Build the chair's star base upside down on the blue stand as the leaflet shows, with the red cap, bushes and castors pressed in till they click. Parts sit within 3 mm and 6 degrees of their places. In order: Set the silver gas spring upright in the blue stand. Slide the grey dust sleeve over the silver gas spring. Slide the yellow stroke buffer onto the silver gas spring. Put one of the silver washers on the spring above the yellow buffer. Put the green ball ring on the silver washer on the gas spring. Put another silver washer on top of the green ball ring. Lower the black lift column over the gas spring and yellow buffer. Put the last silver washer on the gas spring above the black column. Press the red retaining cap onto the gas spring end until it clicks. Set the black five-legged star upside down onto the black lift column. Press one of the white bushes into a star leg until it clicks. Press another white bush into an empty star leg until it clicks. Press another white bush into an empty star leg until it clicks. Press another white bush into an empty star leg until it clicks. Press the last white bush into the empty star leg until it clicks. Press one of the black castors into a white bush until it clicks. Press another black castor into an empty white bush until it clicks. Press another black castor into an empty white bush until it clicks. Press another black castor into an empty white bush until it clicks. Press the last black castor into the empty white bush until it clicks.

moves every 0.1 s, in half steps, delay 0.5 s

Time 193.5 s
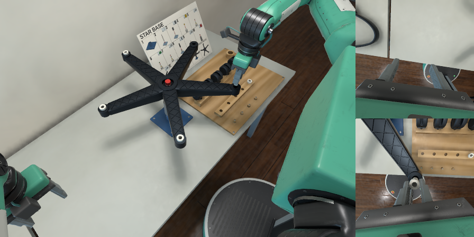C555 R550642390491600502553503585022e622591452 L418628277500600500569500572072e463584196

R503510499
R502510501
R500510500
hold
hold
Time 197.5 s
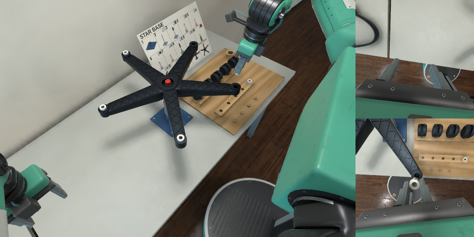C555 R550629390487599504552503585022e623586452 L418628277500600500569500572072e463584196

R503500499
hold
hold
R501500498
R500506500
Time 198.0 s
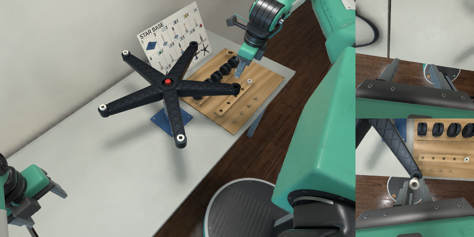C555 R550632390487599504552503585022e623587452 L418628277500600500569500572072e463584196

hold
hold
hold
R500480500
R500462500501500498500
R498452499
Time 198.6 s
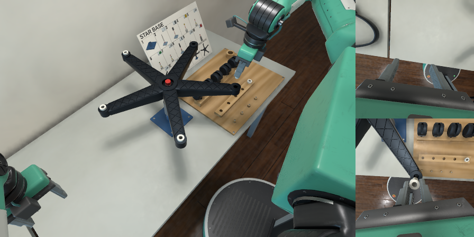C555 R550633390487599504552503585022e623588452 L418628277500600500569500572072e463584196

R496450499e487474498
R496450499e489472498
R497452501
R497454501
R497460501501500498500
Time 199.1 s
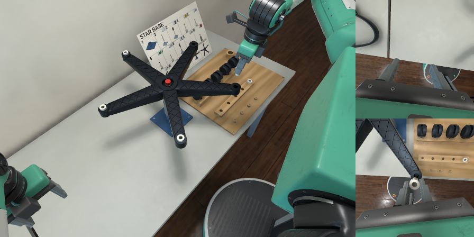C555 R549627390487599505552503585022e622585452 L419628277500600500569500572072e463584196

R500478500
R503492499
hold
hold
hold
